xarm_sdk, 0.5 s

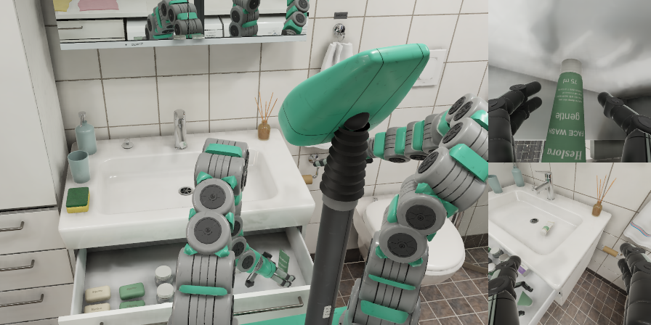R 574 -282 1049, 74 44 -51, 56 -83 9, 126, tips 0 -75 146, 12 74 147, -12 74 147. L 485 -118 650, 25 -69 -68, 92 38 -4, 75, tips 0 47 146, 12 -45 147, -12 -45 147. Camera -642 318 1879, 81 -21 -55, -23 -97 3
right.set_servo_cartesian([574.2, -281.9, 1048.7, 169.9, -58.7, 42.7])
right.set_gripper_position(850)
right.move_thumb(0.0, -75.0, 145.6)
right.move_index(11.5, 73.7, 146.7)
right.move_middle(-11.5, 73.7, 146.7)
left.set_servo_cartesian([485.2, -118.4, 650.5, -176.8, 46.9, 114.7])
left.set_gripper_position(505)
left.move_thumb(0.0, 46.5, 145.9)
left.move_index(11.5, -45.4, 146.8)
left.move_middle(-11.5, -45.4, 146.7)

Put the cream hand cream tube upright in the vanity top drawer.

right.set_servo_cartesian([574.2, -281.8, 1048.8, 169.9, -58.7, 42.7])
right.move_thumb(0.0, -74.9, 145.6)
right.move_index(11.5, 73.6, 146.8)
right.move_middle(-11.5, 73.6, 146.8)
left.set_servo_cartesian([479.3, -102.3, 748.6, -178.8, 45.9, 110.5])
left.set_gripper_position(521)
left.move_thumb(0.0, 47.7, 145.9)
left.move_index(11.5, -46.7, 146.8)
left.move_middle(-11.5, -46.7, 146.7)
